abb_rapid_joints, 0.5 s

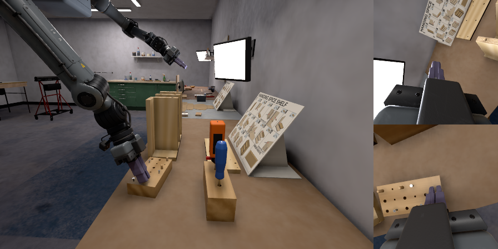R joints 20 52 -78 72 -5 -27 99, 392 -430 917, 41 -12 -90, -27 -96 0, 6. L joints 49 62 -82 114 -6 -33 8, 549 193 1254, 74 -34 -58, -64 -12 -76, 0. Torso joints 780. Base. Camera 480 -922 1227, 8 96 -28, 100 -8 2
T_ROB_R: MoveAbsJ [20.4,52.1,-77.9,72.0,-5.3,-26.8,98.7], vmax, fine, tool0;
T_ROB_R: g_MoveTo 5.9;
T_ROB_L: MoveAbsJ [49.4,61.6,-82.4,114.2,-5.7,-32.6,8.2], vmax, fine, tool0;
T_ROB_L: g_MoveTo 0.0;
Set_torso [780.4];
Set_base [0.0,0.0,0.0];

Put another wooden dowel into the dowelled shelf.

T_ROB_R: MoveAbsJ [22.3,62.7,-78.4,89.5,-6.4,-31.2,97.2], vmax, fine, tool0;
T_ROB_R: g_MoveTo 0.0;
T_ROB_L: MoveAbsJ [49.5,61.6,-82.3,114.2,-5.9,-32.7,8.4], vmax, fine, tool0;
T_ROB_L: g_MoveTo 0.3;
Set_base [-0.1,0.2,0.0];
